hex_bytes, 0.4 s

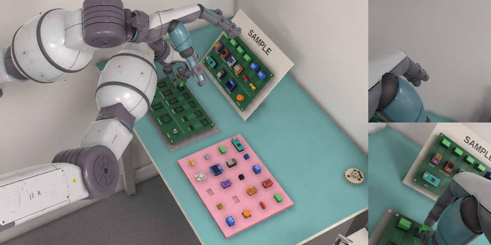R -9 1111 1098, 1 100 0, 91 -1 40, 0, tips 21 43 153, 25 71 155, 9 54 88. L 71 722 792, 70 66 -26, -51 21 -84, 119, tips 21 14 152, 30 -130 154, 6 -130 154. Base. Camera 1988, 0 77 64, 100 0 0

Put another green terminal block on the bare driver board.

80280084471182D83BFEC800800800800800800800800800800800800800800800000800800800800800800800800800800800800
